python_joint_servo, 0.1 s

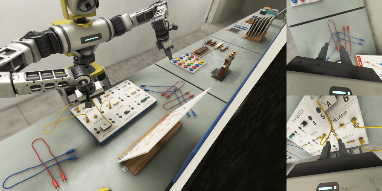R joints 95 58 -103 133 97 -67 -88, 296 -130 919, -10 30 -95, -35 -90 -25, 25. L joints 132 64 -116 127 86 -103 -64, 379 329 1061, 24 41 -88, 86 -50 0, 37. Torso joints 393. Base. Camera 779 -411 1470, -44 60 -67, 74 66 11
right.servo_j([1.667, 1.007, -1.798, 2.321, 1.702, -1.163, -1.538])
right.gripper.move(0.025)
left.servo_j([2.312, 1.114, -2.032, 2.222, 1.504, -1.793, -1.114])
left.gripper.move(0.037)
torso.move(0.393)
base.move(0.000, 0.000, 0.000)

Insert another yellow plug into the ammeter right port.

right.servo_j([1.664, 1.023, -1.793, 2.345, 1.573, -1.104, -1.195])
left.servo_j([2.311, 1.114, -2.033, 2.223, 1.503, -1.792, -1.113])
